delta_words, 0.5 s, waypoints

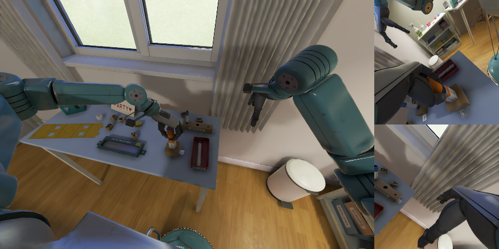R 238 300 345, 0 100 0, 29 0 96, 96, tips 15 -12 123, 21 106 124, 4 106 125. L -68 426 333, 0 100 0, -100 0 7, 21, tips 16 -28 124, 25 -63 125, 6 -65 124. Base. Camera 546, 0 73 69, 100 0 0

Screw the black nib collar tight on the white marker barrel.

R right 0 L right 1 down 1 cw 60 close 15t501483495i498509497m500508497 B500500500
